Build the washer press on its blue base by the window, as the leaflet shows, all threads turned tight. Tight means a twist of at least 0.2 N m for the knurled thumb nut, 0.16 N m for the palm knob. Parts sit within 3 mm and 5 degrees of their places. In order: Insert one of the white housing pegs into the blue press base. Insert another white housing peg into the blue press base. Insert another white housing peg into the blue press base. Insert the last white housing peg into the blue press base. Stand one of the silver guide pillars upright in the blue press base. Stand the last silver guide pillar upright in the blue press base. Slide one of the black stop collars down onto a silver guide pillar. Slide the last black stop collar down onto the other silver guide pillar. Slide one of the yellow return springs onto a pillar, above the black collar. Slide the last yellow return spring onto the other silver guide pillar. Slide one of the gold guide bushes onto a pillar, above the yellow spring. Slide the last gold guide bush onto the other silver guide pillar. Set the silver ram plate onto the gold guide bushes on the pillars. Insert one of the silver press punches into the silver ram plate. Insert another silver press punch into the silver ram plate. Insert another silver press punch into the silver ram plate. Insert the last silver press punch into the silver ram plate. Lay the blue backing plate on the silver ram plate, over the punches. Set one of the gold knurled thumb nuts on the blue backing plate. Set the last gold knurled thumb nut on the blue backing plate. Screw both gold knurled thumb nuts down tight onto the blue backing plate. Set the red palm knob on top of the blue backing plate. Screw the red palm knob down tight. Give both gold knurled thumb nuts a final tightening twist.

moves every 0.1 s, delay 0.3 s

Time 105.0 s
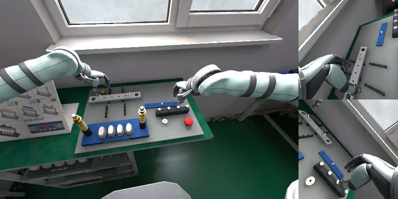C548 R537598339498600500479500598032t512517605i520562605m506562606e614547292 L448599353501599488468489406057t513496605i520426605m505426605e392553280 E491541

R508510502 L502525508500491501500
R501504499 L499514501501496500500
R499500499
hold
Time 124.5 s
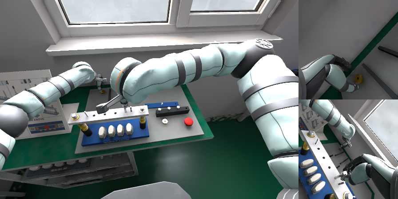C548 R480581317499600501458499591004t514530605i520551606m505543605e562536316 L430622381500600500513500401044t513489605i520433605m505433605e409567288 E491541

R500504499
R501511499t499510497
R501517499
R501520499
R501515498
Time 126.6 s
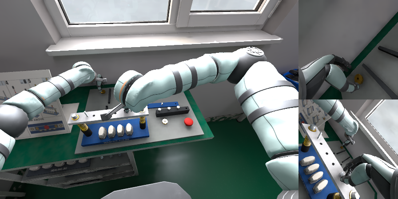C548 R480588317499600501459499591010t513527605i520554606m505546605e562540317 L430622381500600500513500401044t513489605i520433605m505433605e408567288 E491541

R556509524500507499500
R556516523500507499500
R554521522500507499500
R551524521500507499500
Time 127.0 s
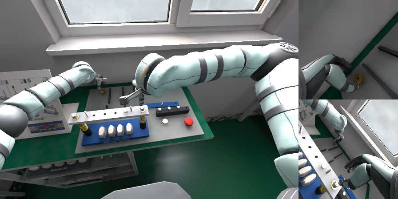C548 R496581324498600501466499594031t513518605i520563606m505561606e579538314 L430622381500600500513500401044t513489605i520433605m505433605e408567288 E491541

R549527520500507500500
R547531520500507500500
R541532517500506499500
R532531513500505499500
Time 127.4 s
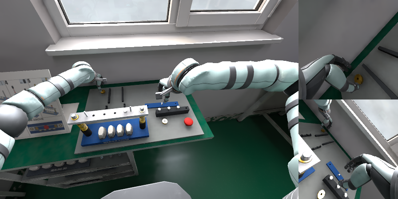C548 R519591334499600500476499597032t513517605i520562606m505561605e600544304 L430621381500600500513500401044t513489605i520433605m505433605e408567288 E491541

R520524508
R510516503
R503507500
R500501499
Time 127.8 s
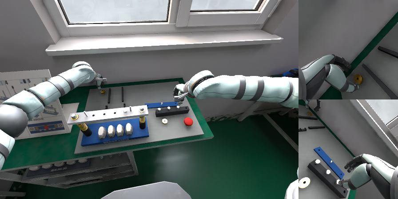C548 R537605343499600500485500599032t513517605i520562606m505561605e611550294 L430621381500600500513500401044t513489605i520433605m505433605e408567288 E491541

hold
hold
hold
hold
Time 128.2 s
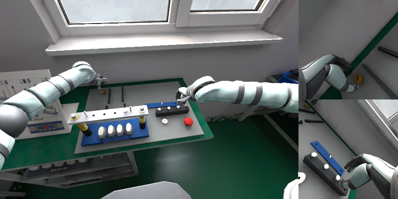C548 R540610344500600500486500599032t513517605i520562606m505561605e613552293 L430621381500600500513500401044t513489605i520433605m505433605e408567288 E491541

hold
hold
R499498499
R498498499
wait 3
R500501498500501500500t500508500i500494500m500495500
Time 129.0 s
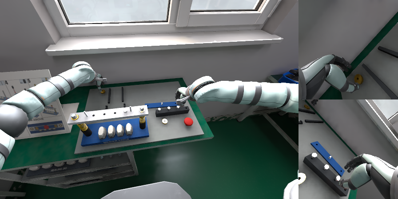C548 R540610344500600500486500599032t513517605i520562606m505561605e612552293 L430621381500600500513500401044t513489605i520433605m505433605e408567288 E491541

R499505498
R498510499t500508500i500494500m500495500
R499514499t500506500i500494500m500495500
R499515499t500506500i500494500m500495500
R500513498t500506500i500494500m500495500
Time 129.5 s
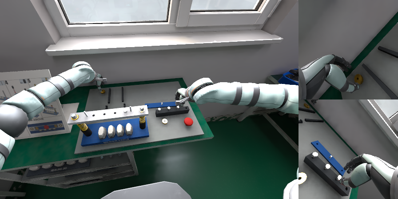C548 R540612344500600500486500599021t513524605i520557606m505557605e612553293 L430621381500600500513500401044t513489605i520433605m505433605e408567288 E491541

R500507498t500506500i500493500m500495500
R500502499t500501499i500493500m500495500
Ri500493500m500500499
Rt500509498i499498499m500498499
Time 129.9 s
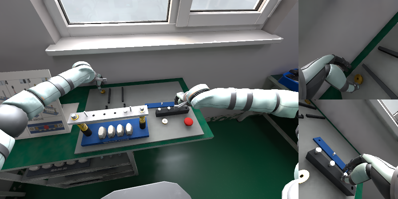C548 R540619343499600500487500599009t513529605i520550606m505552605e611557294 L430621381500600500513500401044t513489605i520433605m505433605e408567288 E491541

Rt501515496i498498498m500496498
Rt501517495i498497498m500494498
Rt502517494i499495497m499493497
Ri499494498m499492497
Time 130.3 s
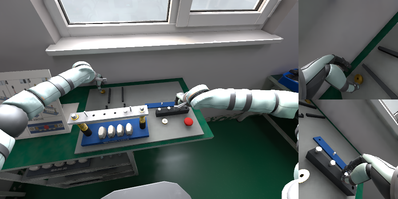C548 R540619344500600500486500599006t513529605i520545606m505551605e611558294 L430621381500600500513500401044t513489605i520433605m505433605e408567288 E491541

R499498500
R499495500t501516494
R500486500
R500477500
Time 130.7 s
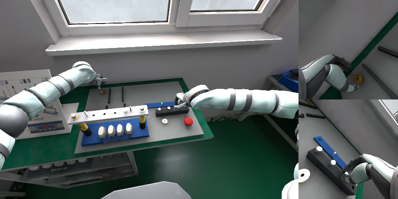C548 R539619343500600500486500599004t513531605i520546605m505551605e611558294 L430621381500600500513500401044t513489605i520433605m505433605e408567288 E491541

R498470499
R494464497
R485459493
R475456489m500491496
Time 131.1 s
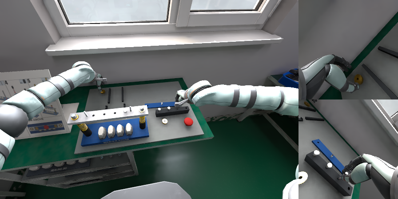C548 R539613343499600500487500599004t513532605i520545605m505551606e612555293 L430621381500600500513500401044t513489605i520433605m505433605e408567288 E491541

R464456485
R457458483
R453461481
R451464480500499500500
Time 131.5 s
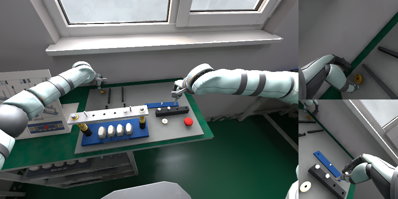C548 R531595340499600500487500599004t513532605i520545605m505551606e609547297 L430621381500600500513500401044t513489605i520433605m505433605e408567288 E491541

R449466479
R448470478t499515495
R447474477
R446478477499499500500
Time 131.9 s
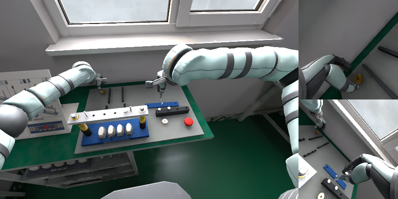C548 R510579332500600500486500599004t513532605i520545605m505551606e592537308 L430621381500600500513500401044t513489605i520433605m505433605e408567288 E491541

R445486477
R447496478
R457510482501499501500
R470521487
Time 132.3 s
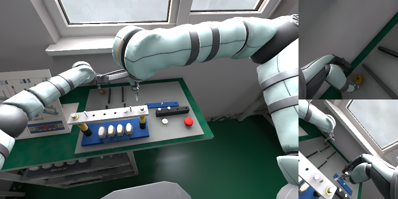C548 R486569322501600499485501599004t513532605i520545605m505552606e567524313 L430621381500600500513500401044t513489605i520433605m505433605e408567288 E491541

R485522492m500490495e481519503
R496517497e494518504
R501509499e500511503
Re501507502
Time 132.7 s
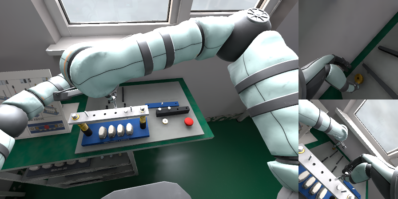C548 R469575316501600500485500599004t513532605i520545605m505552606e546522312 L430621381500600500513500401044t513489605i520433605m505433605e409567288 E491541

hold
hold
hold
R501499499
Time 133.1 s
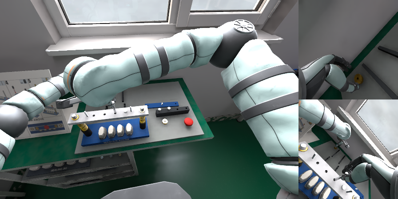C548 R469579315500600500484500599004t513532605i520545605m505552606e544527313 L430622381500600500513500401044t513489605i520433605m505433605e408567288 E491541

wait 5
R502498499
hold
R502499499
hold
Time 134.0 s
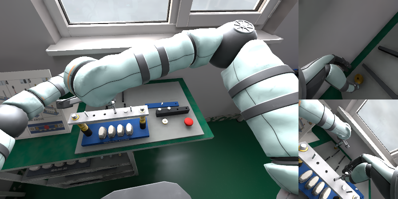C548 R469579315500600500484500599004t513532605i520545605m505552606e544527313 L430622381500600500513500401044t513489605i520433605m505433605e408567288 E491541

hold
R502499501495500503500
R503499504490500506500
R505501507486500508500
R506502508484500509500
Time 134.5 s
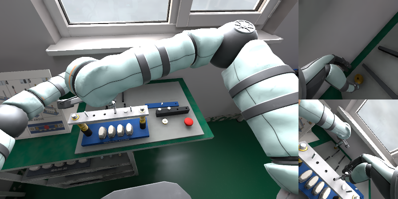C548 R469579315500600500484500599004t513532605i520545605m505552606e544527313 L430622381500600500513500401044t513489605i520433605m505433605e408567288 E491541

R505502505488500507500
R503502502
R501501500501500501500
R500499498504500499500
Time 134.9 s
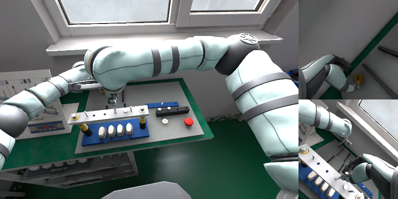C548 R470580318489597480483518597004t512532605i520545605m505552606e553535316 L430622381500600500513500401044t513489605i520433605m505433605e408567288 E491541

R498498493511500495500
R496499489517500492500
R495499488517500492500
R496499490513500494500
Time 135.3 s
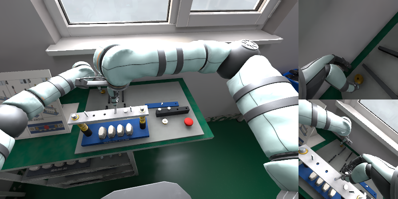C548 R471581318487597478483519597004t512532605i520545605m505552606e555537316 L430622381500600500513500401044t513489605i520433605m505433605e408567288 E491541

R499498494508500496500
hold
R501499499500500500500
R501499499
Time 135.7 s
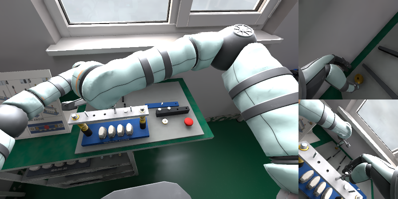C548 R469581315498600501484498599004t512532605i520545605m505552606e545528314 L430622381500600500513500401044t513489605i520433605m505433605e409567288 E491541

hold
hold
R501504499
R501511499
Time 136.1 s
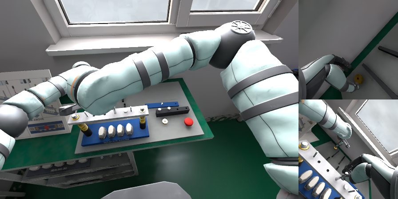C548 R469581315499600504484496599004t512532605i520545605m505552606e543527313 L430622381500600500513500401044t513489605i520433605m505433605e408567288 E491541

R501517499t499514495i499496498m500489495e500518504
R501519499
R501515499
R501509499
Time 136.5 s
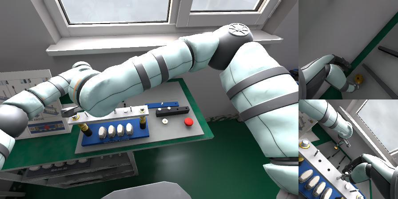C548 R469584315499600504484496599004t512532605i520545605m505552606e543529314 L430622381500600500513500401044t513489605i520433605m505433605e408567288 E491541

hold
hold
hold
hold
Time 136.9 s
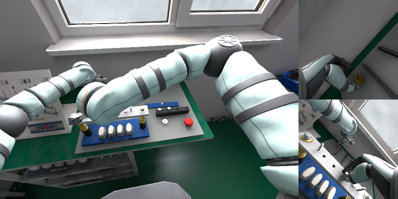C548 R469591315499600504484496599004t512532605i520545605m505552606e542534315 L430622381500600500513500401044t513489605i520433605m505433605e408567288 E491541

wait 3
Rt500507498i499498500m500495498
R501497499t501500500i500499500m500499500
Rt500499500i500501500m500501500
R501496499t500499500i500502500m500501500
R502491499t500499500i500503500m500502500
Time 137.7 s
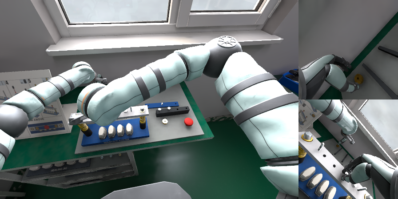C548 R469591315499600504484496599005t512532605i520545605m505552606e542535315 L430622381500600500513500401044t513489605i520433605m505433605e408567288 E491541

R504486500t500498500i500503500m500503500
R512479505500498500500t500491499i500509500m500508499
R523474511499497500500t500487499i500513500m500511499
R538479519499495500500m500507499e549503504
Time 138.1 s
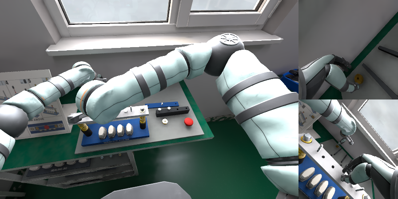C548 R469589315499600504484496599009t512529605i520548605m505554606e543533314 L430622381500600500513500401044t513489605i520433605m505433605e408567288 E491541

R550489525499494500500t500494500m500502500e562514502
R555501528499494499500m500498500e564521497
R554511527499494499500e563528492
R550521525499494500500e556533487
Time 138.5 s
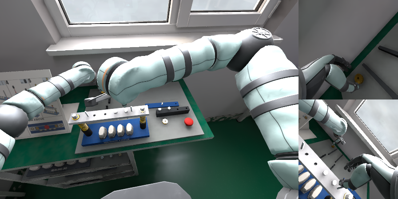C548 R481580322499600502478497597032t512518605i520560605m505564605e557530316 L430622381500600500513500401044t513489605i520433605m505433605e409567288 E491541

R545530523499494499500e550531483
R537539519499494499500
R528544514500495499500
R517541508500496499500
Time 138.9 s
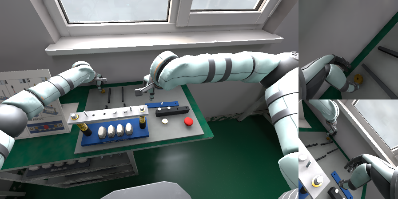C549 R504587334499600500469499595032t512517605i520561605m505562605e584541312 L430621381500600500513500401044t513489605i520433605m505433605e408567287 E491541

R508534504
R503521501500499500500
R501509499
R500502498
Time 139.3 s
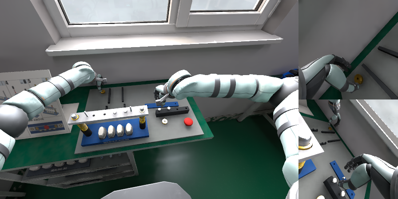C548 R515606340500600499462501592032t512517605i520561605m505562605e597554305 L430622381500600500513500401044t513489605i520433605m505433605e408567288 E491541

hold
hold
hold
hold
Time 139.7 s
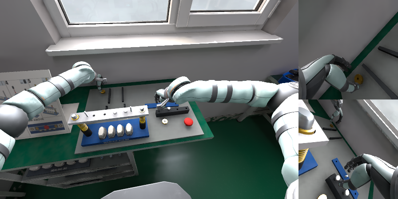C548 R516610340500600499461501592032t512517605i520561605m505562605e598558304 L430622381500600500513500401044t513489605i520433605m505433605e408567288 E491541

hold
hold
R499498499
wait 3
R500501499t501507500i500495500m500495500
R499505498
R499511498t500507500i500495500m500495500
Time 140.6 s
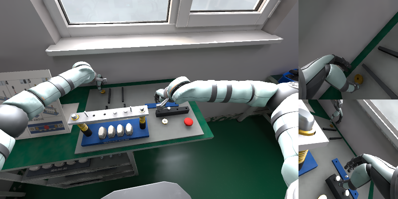C548 R515610340500600499461501592032t512517605i520561605m505562605e598558304 L430622381500600500513500401044t513489605i520433605m505433605e408567288 E491541

R500516498501500500500t500506500i500495500m500495500
R500516498t500506500i500495500m500495500
R500512499t500506500i499495500m500495500
R500507499t500506500i499495500m500495500
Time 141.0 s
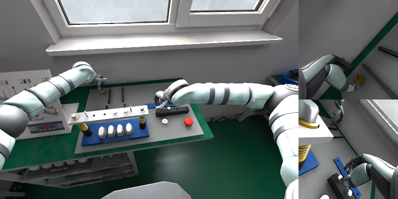C548 R515614340500600499461500592020t513524605i520556605m505557605e597560304 L430622381500600500513500401044t513489605i520433605m505433605e408567288 E491541

Rt500501499i500495500m500495500
Ri500495500m500495500
Rt500504499i500498500m500499500
Rt501511498i499498499m500498499
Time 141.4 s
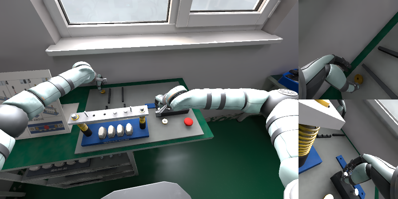C548 R515619340500600500461500592009t513528605i520550606m505551605e597564304 L430622381500600500513500401044t513489605i520433605m505433605e408567288 E491541

Rt501516495i499497498m500496497
Rt501518494i499494497m500494496
Rt501516494
R500497500
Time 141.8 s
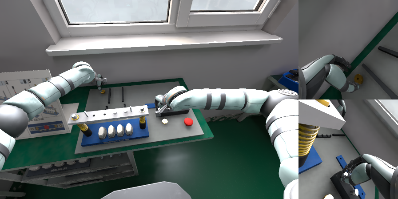C548 R515619340500600500461500592007t513529605i520548606m505549606e597565304 L430622381500600500513500401044t513489605i520433605m505433605e408567288 E491541

R500495500m499493497
R500486500t501515495
R500477500
R499469499
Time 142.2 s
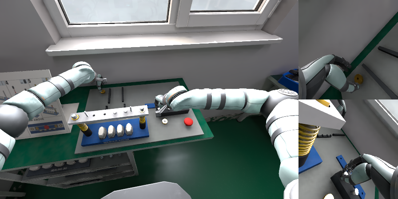C548 R515619340500600500461500592006t513530605i520547605m506550605e597564304 L430622381500600500513500401044t513489605i520433605m505433605e408567288 E491541

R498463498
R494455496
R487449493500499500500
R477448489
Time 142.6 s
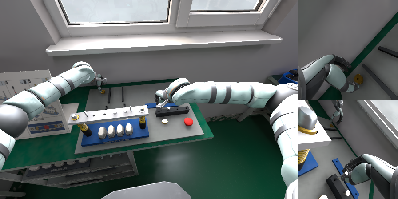C548 R515609339500600500461500592005t513531605i520547605m505550605e598559304 L430622381500600500513500401044t513489605i520433605m505433605e408567288 E491541

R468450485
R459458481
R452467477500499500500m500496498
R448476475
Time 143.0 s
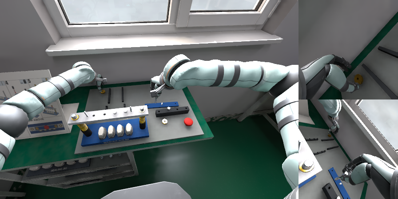C548 R507587336500600500461499592004t514531605i520547605m505550605e593547308 L430622381500600500513500401044t513489605i520433605m505433605e408567288 E491541

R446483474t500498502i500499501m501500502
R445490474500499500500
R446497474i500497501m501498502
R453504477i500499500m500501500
